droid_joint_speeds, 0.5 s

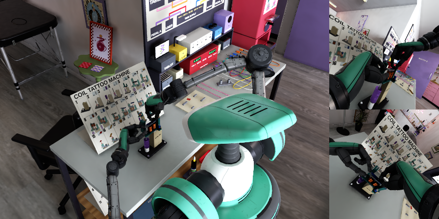R joints -32 133 48 126 81 -52 68, 465 -118 1081, 4 1 -100, 98 19 4, 0, tips 6 39 125, 24 55 126, 6 44 72, -10 41 65, -21 41 57. L joints 27 29 -34 105 121 -29 -17, 465 -52 1055, -18 -97 -15, -84 23 -49, 1, tips 15 -35 125, 16 -59 125, 7 -44 74, -10 -40 66, -22 -39 60. Torso joints 274. Base. Camera -223 566 1950, 51 -56 -65, -74 -67 0

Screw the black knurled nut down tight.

[0.00, 0.00, 0.00, 0.00, 0.00, 0.00, 0.00, 1.00, 0.007, -0.001, -0.003, -0.007, 0.003, -0.001, 0.000, 0.000, 0.000, 0.000, 0.000, 0.000, 0.000, 0.000, 0.000, 0.00, 0.00, 0.00, 0.00, 0.00, 0.00, 0.00, 0.99, 0.000, 0.000, 0.000, 0.000, 0.000, 0.000, 0.000, 0.000, 0.000, 0.000, 0.000, 0.000, 0.000, 0.000, 0.000, 0.000, 0.000, 0.000, 0.000]
